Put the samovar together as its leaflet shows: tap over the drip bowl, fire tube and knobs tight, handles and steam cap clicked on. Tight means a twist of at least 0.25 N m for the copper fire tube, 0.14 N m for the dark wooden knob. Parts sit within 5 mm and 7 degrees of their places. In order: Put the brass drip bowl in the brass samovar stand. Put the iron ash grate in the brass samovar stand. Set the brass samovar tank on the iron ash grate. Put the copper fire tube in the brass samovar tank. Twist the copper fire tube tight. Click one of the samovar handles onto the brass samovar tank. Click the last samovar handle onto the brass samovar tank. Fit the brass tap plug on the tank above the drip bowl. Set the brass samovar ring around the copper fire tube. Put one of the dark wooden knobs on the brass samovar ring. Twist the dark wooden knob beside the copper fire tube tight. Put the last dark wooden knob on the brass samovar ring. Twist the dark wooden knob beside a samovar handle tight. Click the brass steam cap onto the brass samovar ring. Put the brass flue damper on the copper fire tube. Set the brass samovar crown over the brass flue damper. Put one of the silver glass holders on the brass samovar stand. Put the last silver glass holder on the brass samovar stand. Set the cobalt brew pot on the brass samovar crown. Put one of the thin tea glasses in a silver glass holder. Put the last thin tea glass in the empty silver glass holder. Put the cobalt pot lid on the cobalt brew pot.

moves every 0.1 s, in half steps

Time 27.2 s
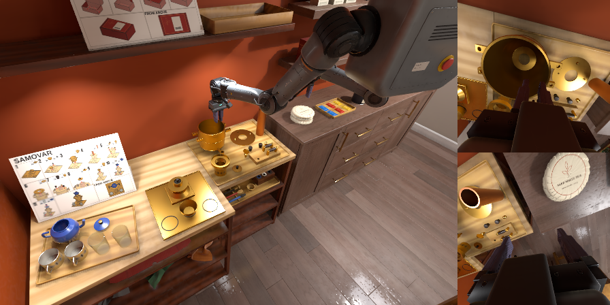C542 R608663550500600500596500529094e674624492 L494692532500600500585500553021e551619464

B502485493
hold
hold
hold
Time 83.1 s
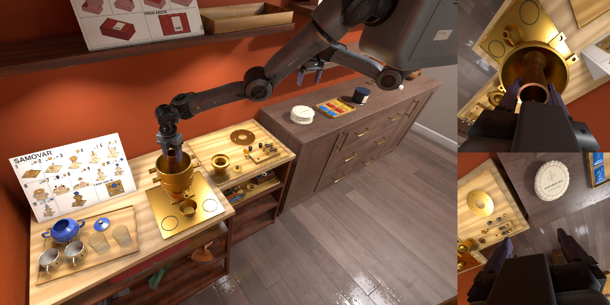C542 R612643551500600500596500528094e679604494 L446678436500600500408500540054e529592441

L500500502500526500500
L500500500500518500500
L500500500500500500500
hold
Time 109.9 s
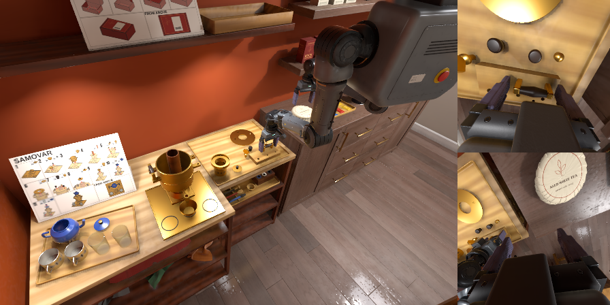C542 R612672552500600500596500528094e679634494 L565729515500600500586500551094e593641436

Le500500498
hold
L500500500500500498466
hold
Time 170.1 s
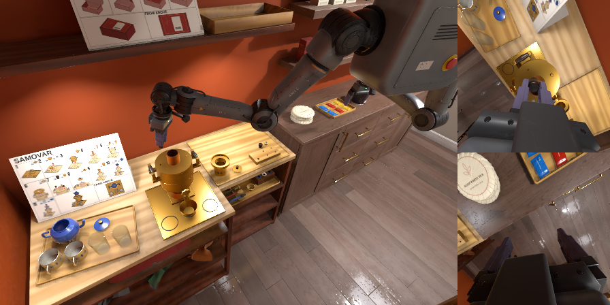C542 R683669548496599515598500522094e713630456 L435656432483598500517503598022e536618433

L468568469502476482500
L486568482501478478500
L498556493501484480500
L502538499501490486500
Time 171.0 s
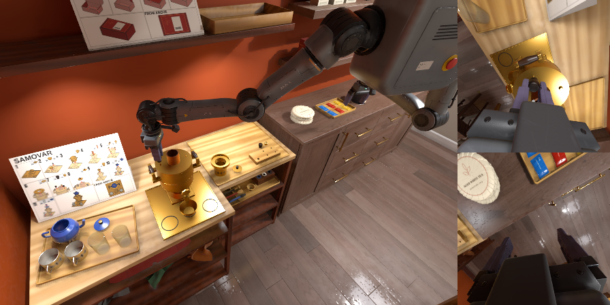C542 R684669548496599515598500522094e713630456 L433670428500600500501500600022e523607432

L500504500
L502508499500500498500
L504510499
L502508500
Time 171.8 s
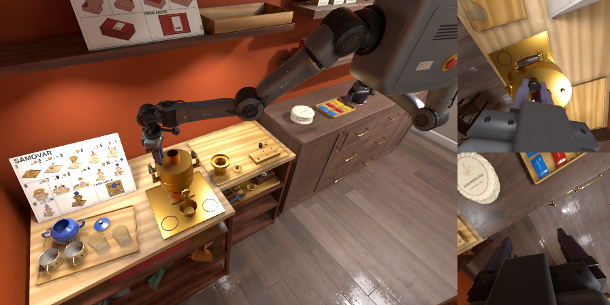C542 R684669548496599515598500522094e713630456 L433674428502600500501500600022e522606432

L500510500
L500508500
hold
L500502500
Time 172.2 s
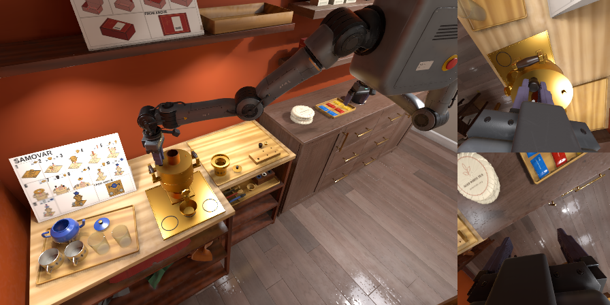C542 R684669548496599515598500522094e713630456 L433676428502600500501500600022e521606432

hold
hold
L500502500502514500500
L500502500502532500500
L500502500500562500500
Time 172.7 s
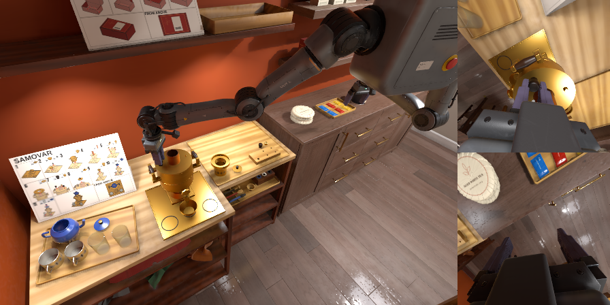C542 R684669548496599515598500522094e713630456 L433676428502600500519499598022e522606431

L500502498500592500500
L500502498500604500500
L500502500500606502500
L500502500500606500500
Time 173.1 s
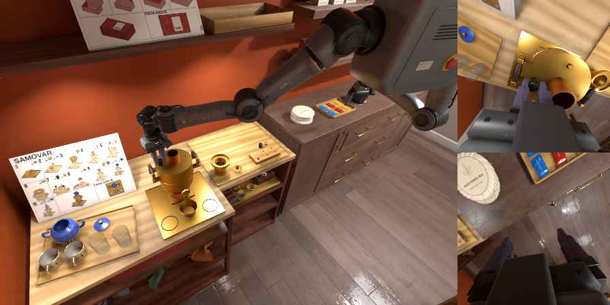C542 R684669548496599515598500522094e713630456 L433676428501600499583500556022e521605427

L500502500500606500500
L500502498500606500500
L500502498500604500500
L502502499500604500500
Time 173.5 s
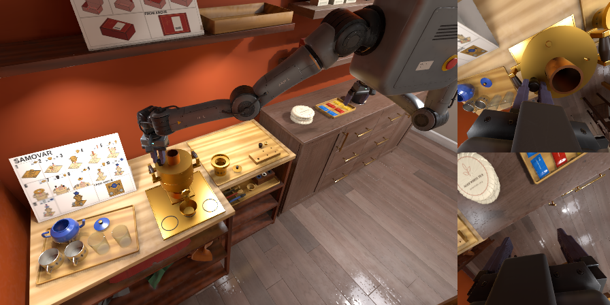C542 R683669548496599515598500522094e713630456 L433676428500600498598500479022e517600423

L502502500500606500500
L502502500500606500500e481470487
L500502500500604500500
L500502500500604500500
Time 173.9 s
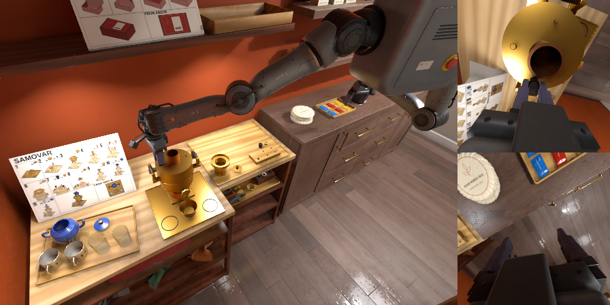C542 R684669548496599515598500522094e713630456 L433676428499600499552500415022e513593420

L502502499500604500500e484474496
L502502499500604500500
L502502500500600500500
L500502500500574500500
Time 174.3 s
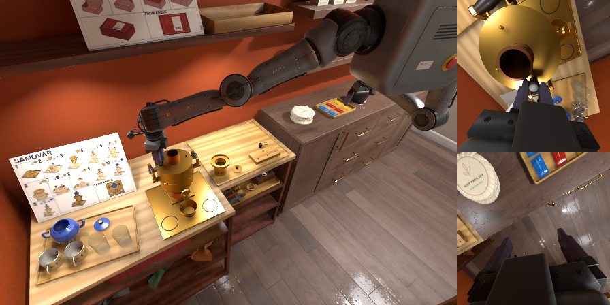C542 R683669548496599515598500522094e712630456 L433676428498600500479500402022e509587419

L500502500500544500500e498496501
L500502498498518500500
hold
L500502500500500500500
hold
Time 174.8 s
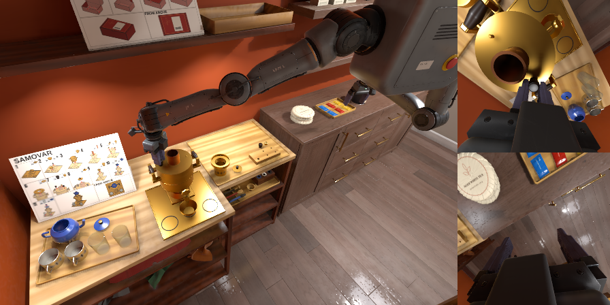C542 R684669548496599515598500522094e712630456 L433676428499600500466500406022e509586420

hold
L500502498500500500510
L500502498500500500507
hold
hold
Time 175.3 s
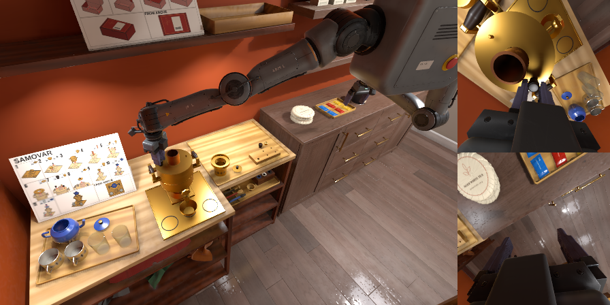C542 R684669548496599515598500522094e713630456 L433676428499600500466500406032e509586420

L500502500500496500500
L500500502500484502500
L500500502500468502500
L500500500500438500500
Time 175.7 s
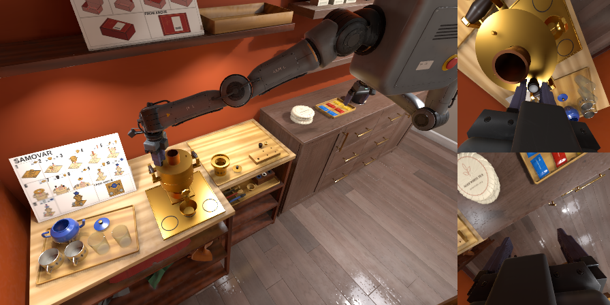C542 R684669548496599515598500522094e713630456 L433676428498600500478499402029e510587419

L498498500500408500500
L500498500500396500500e514526501
L502502500500394500500
L500502500500392500500
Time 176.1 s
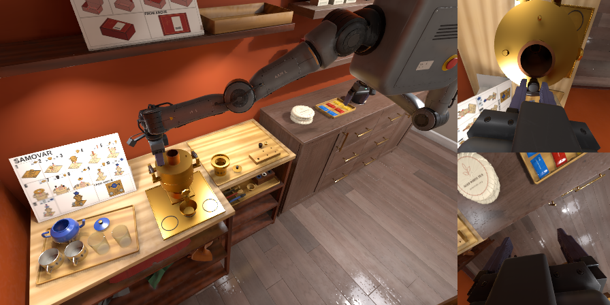C542 R684669548496599515598500522094e713630456 L433676428499600499550500414029e512592420

L498500500500394500500e520532511
L500500500500394500500
L504502501500394500500
L500500500500394500500
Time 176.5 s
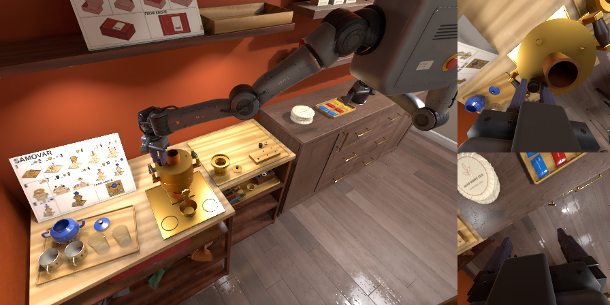C542 R684669548496599515598500522094e713630456 L433676428500600499598500478029e517599422

L500500500500394500500
L500500500498394500500
L502502500498394500500
L500500502500396500500
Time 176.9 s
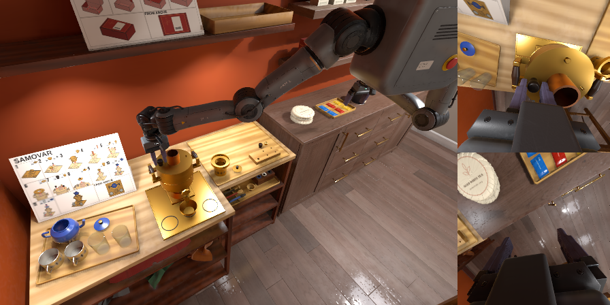C542 R684669548496599515598500522094e713630456 L433676428501600499582499557029e520604427

L500500500500396500500
L500500500498394500500
L500500500498394500500
L500500500500394500500
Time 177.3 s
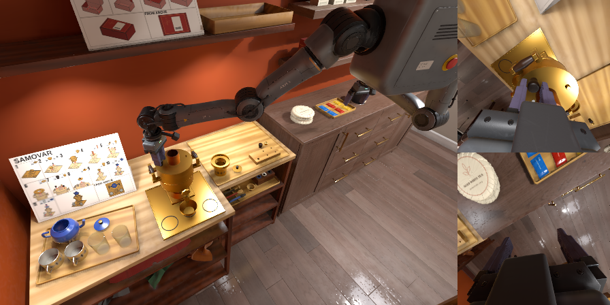C542 R684669548496599515598500522094e713630456 L433676428502600500515499599029e522606431

L500500500500396500500
L498500500498396500500
L498500501498394500500
L500500502500394500500
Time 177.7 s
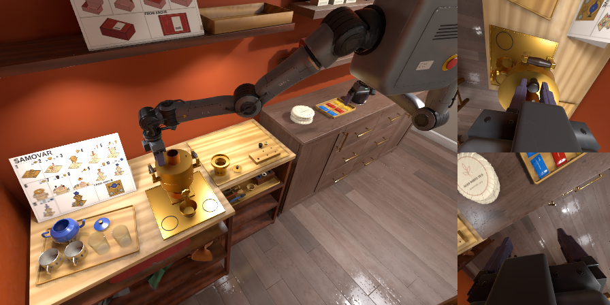C542 R684669548496599515598500522094e713630456 L433676428501600502438499578029e520604435

L500500500500394500500
L500502500498394500500
L498500500498396500500
L500500500500396500500
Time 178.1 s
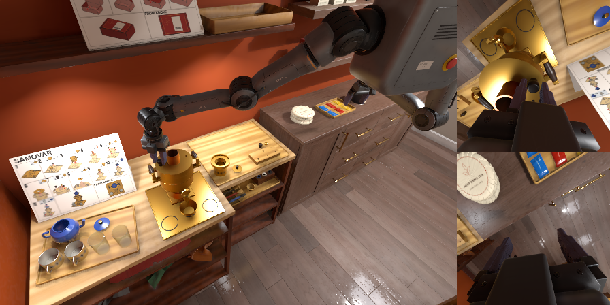C542 R684669548496599515598500522094e713630456 L433676428500600502402499518029e516599439

L500500500500394500500
L500500500498394500500
L500498500498396500500
L500498500500394500500
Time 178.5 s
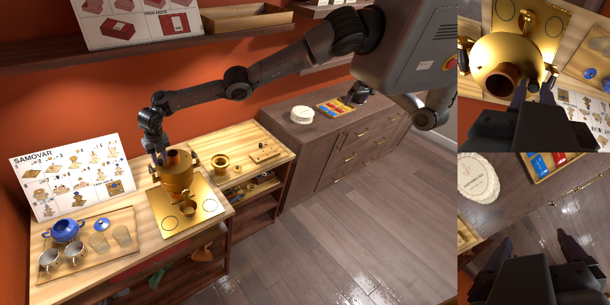C542 R684669548496599515598500522094e712630456 L433676428498600501426499433029e511591442

L500500500500398500500
L500500500500426500500
L498500500500458500500
L500500500500480500500
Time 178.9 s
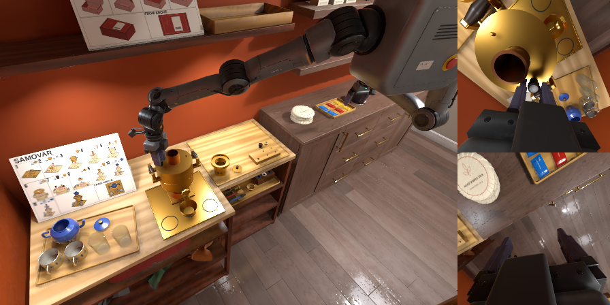C542 R684669548496599515598500522094e712630456 L433677428498600500474500404029e508586441

hold
hold
hold
L500500500500502500484
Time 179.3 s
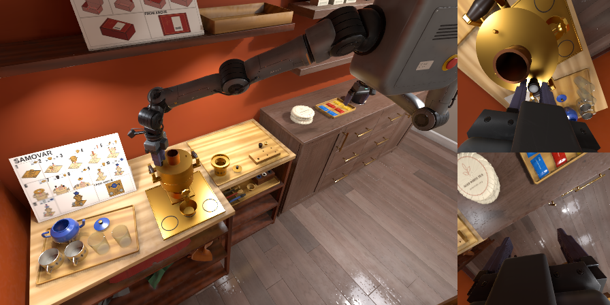C542 R684669548496599515598500522094e713630456 L433676428498600500476500403029e508586441

hold
hold
hold
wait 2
L500500500500502500500
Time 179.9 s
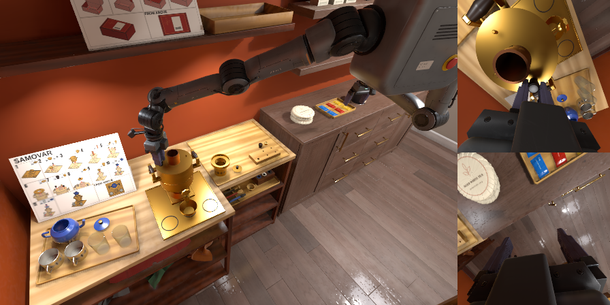C542 R684669548496599515598500522094e713630456 L433676428498600500476500403023e508586441

L500500500500512500500
L500500500500530500500
L500500500500564500500
L500500500500592500500e516530502
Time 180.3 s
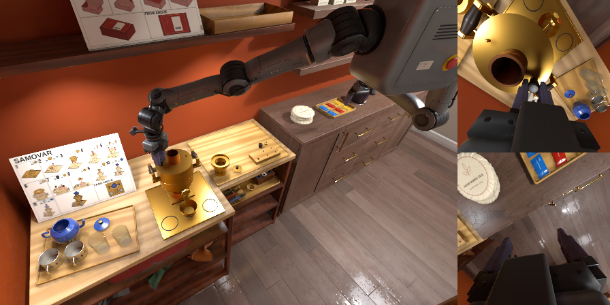C542 R684669548496599515598500522094e713630456 L433676428498600500451500413023e509588441

L500500500500604500500
L500500500500602500500
L500500500500576500500
R500500500 L500500498500548500500
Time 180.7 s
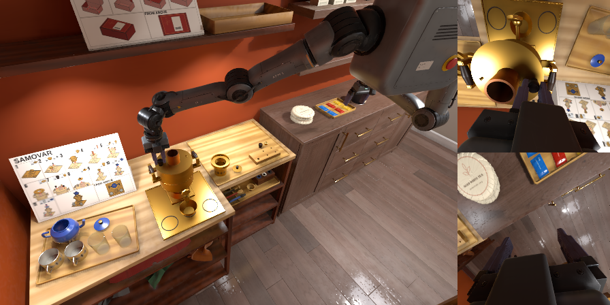C542 R684669548496599515598500522094e713630456 L433676428499600501406500466023e513594441

L500500500500538500500
L500500500500536500500
L500500500500534500500
L500500500500540500500
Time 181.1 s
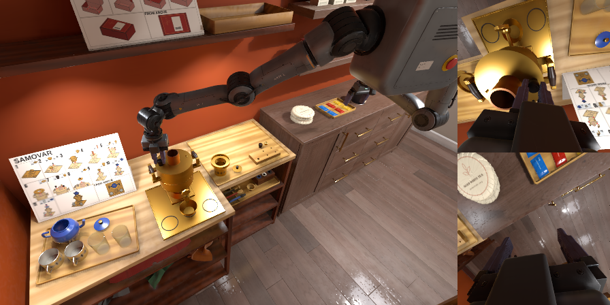C542 R684669548496599515598500522094e713630456 L433676428500600502400500493023e514597440

L500500500500564500500
L500500500500586500500
L500500498500574500500
L500500498500550500500
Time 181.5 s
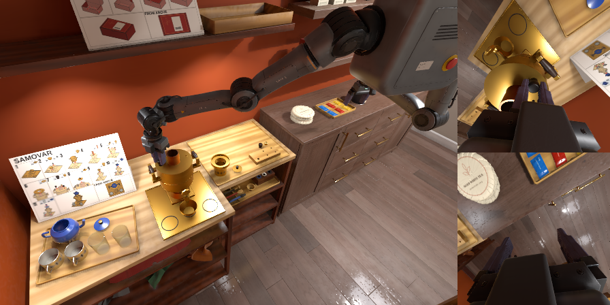C542 R684669548496599515598500522094e713630456 L433676428501600501411500545023e517601438

L500500500500536500500
L500500500500534500500
L500500500500534500500
L500500500500540500500
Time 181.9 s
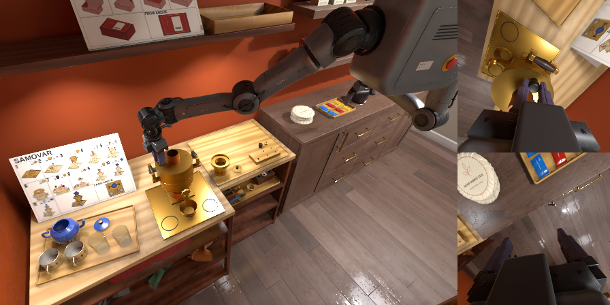C542 R684669548496599515598500522094e713630456 L433676428501600501427500568023e519603436

L500500500500566500500
L500502498500592500500
L500502498500604500500
L500502498500600500500
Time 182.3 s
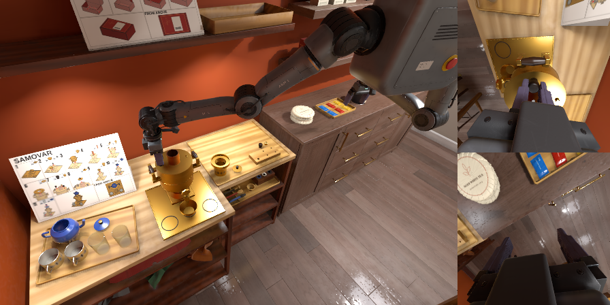C542 R684669548496599515598500522094e713630456 L433676428502600500482500598023e521605433

L500502498500576500500
L500502500502548500500
L500502500500536500500
L500502498500534500500
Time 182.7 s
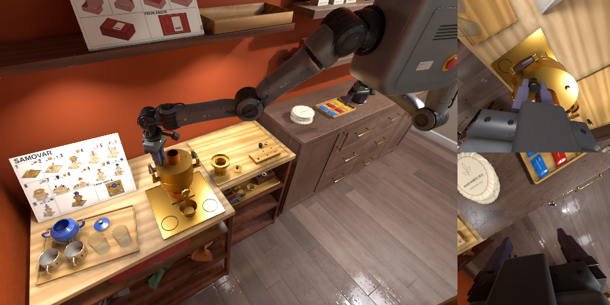C542 R684669548496599515598500522094e713630456 L433676428502600500527500596023e521606431

L500502498500534500500
L500502500500540500500
L500502500500566500500
L500502498500592500500
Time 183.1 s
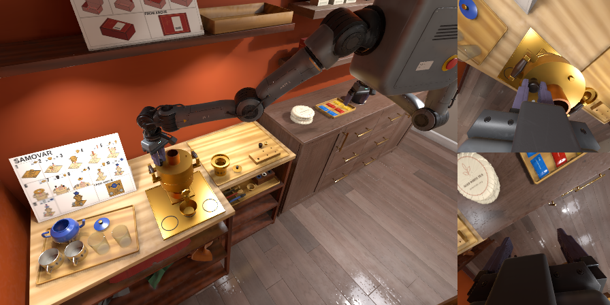C542 R684669548496599515598500522094e713630456 L433676428502600499560499580023e521605429

L500502498500604500500
L500502498500600500500
L500502500500576500500
L500502500500550500500
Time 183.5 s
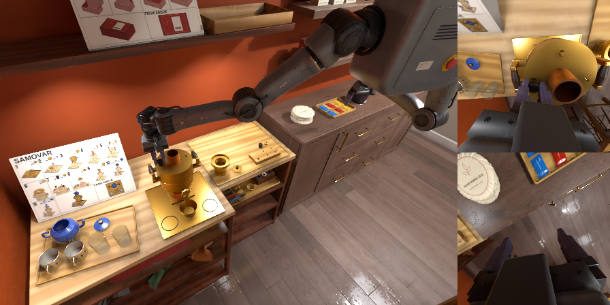C542 R684669548496599515598500522094e713630456 L433676428501600498598499522023e519603425

L500502500500536500500
L500502500500534500500
L500502500500534500500
L500502498500534500500
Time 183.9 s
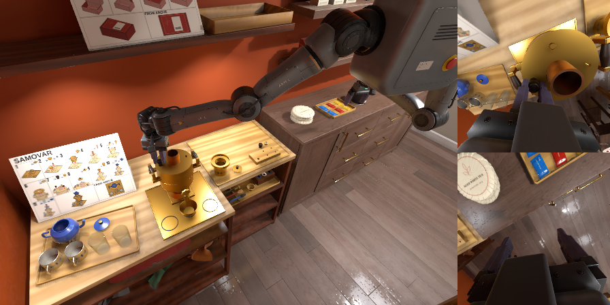C542 R684669548496599515598500522094e713630456 L433676428501600498600499494023e518601424

L500502498500536500500
L500502500500536500500
L500502500500534500500
L500502500500534500500
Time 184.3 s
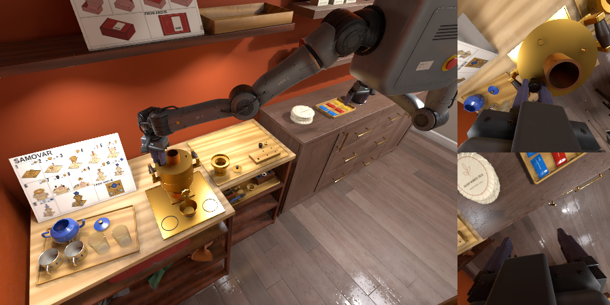C542 R684669548496599515598500522094e713630456 L433677428500600499594499467023e516598422

L500502500500534500500
L500502500500540500500
L500502500500566500500
L500502500500588500500
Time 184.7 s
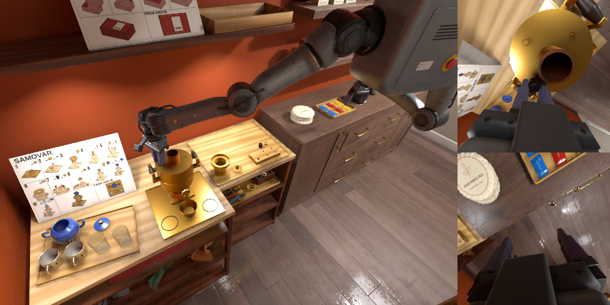C542 R684669548496599515598500522094e713630456 L433677428500600499576499435023e514595421

L500502498500574500500
L502502499500548500500
L502502500500536500500
L500502500500534500500
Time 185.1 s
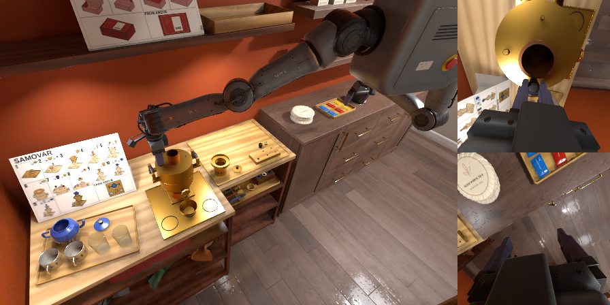C542 R684669548496599515598500522094e713630456 L433677428499600499540500409023e511591420

L500502500500534500500
L500502500500540502500
L500502500500566502500
L500502500500588500500e491484502
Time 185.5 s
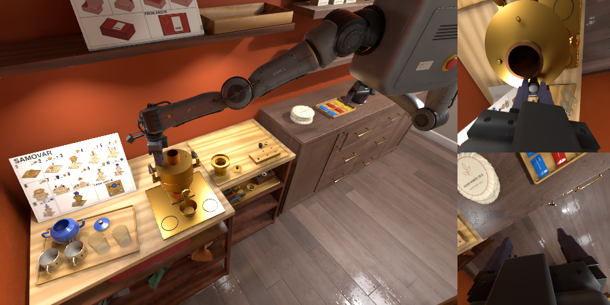C542 R684669548496599515598500522094e713630456 L433677428498600499504500400023e510588420

L500502500500572500500
L500502500500542500500
L500502500500520500500
hold
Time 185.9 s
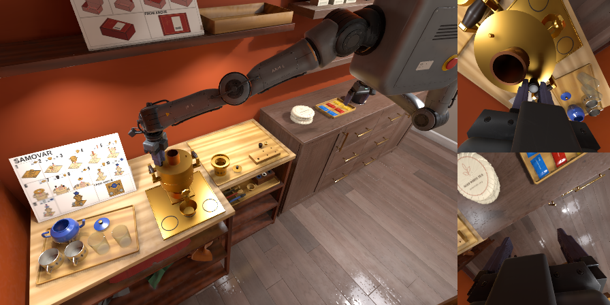C542 R684669548496599515598500522094e713630456 L433677428498600500467500406023e509586420

hold
L500502500500498500510
L500502500500498500507
hold
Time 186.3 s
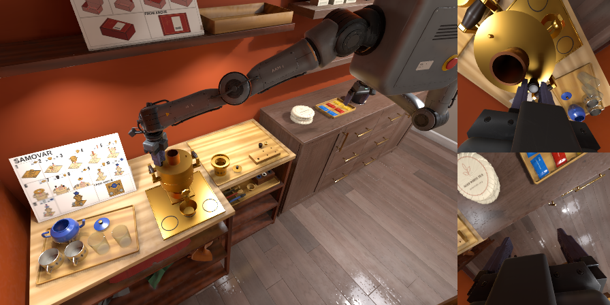C542 R684669548496599515598500522094e713630456 L433677428499600500466500406032e508586420

hold
L500500500500498500500
L500498500500486500500
L500500500500468500500
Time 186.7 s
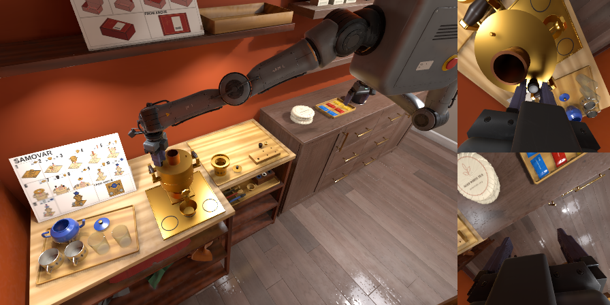C542 R684669548496599515598500522094e713630456 L433677428499600500474500403030e509586420

L500500500500436500500
L500500500500408500500e513522497
L498500500500396500500
L500500498500394500500
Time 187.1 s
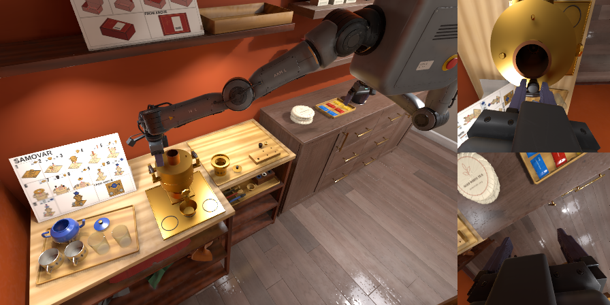C542 R684669548496599515598500522094e713630456 L433677428499600499542500409030e511590420

L500498500500394500500e520532503
L500500500498394500500
L502502500498394500500
L500500500500394500500
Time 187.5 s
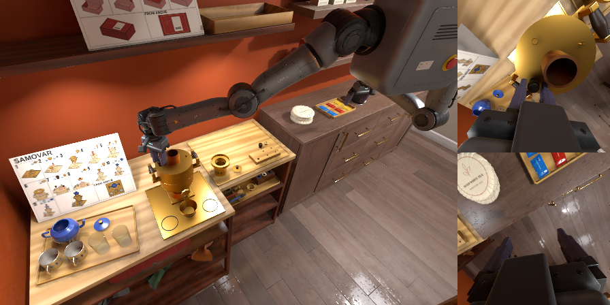C542 R684669548496599515598500522094e713630456 L433677428500600498595499468030e515596421

L500500500500394500500
L500500502500394500500
L501500502500394500500
L502500500498394500500
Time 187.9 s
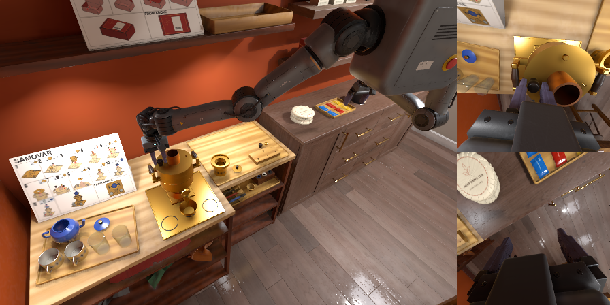C542 R684669548496599515598500522094e713630456 L433677428501600500588499548030e519602425

L500500500498396500500
L498500500498396501500
L500500500500394500500
L501500502500394500500
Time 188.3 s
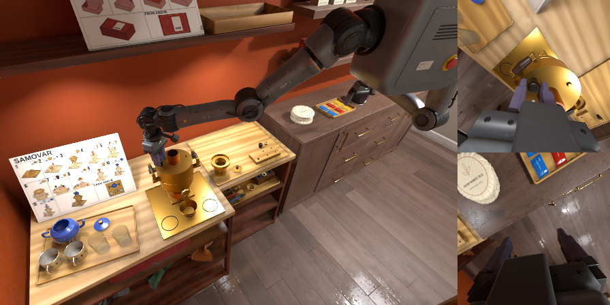C542 R684669548496599515598500522094e713630456 L433677428502600501535499594030e521605429

L500500500498394500500
L500500500498396500500
L498500500500396500500
L498500501500394500500
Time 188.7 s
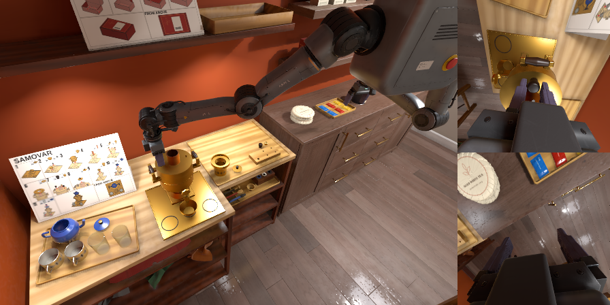C542 R684669548496599515598500522094e713630456 L433677428501600502446499584030e521605434

L500500500498394500500
L500500500498396500500
L500500500500394500500
L498498500500394500500
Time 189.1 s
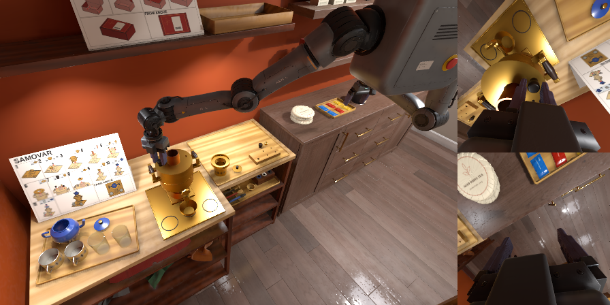C542 R684669548496599515598500522094e713630456 L433677428500600502402499518030e518601438

L498498500498396500500
L500500500498396500500
L500500500500394500500
L500500500500394500500
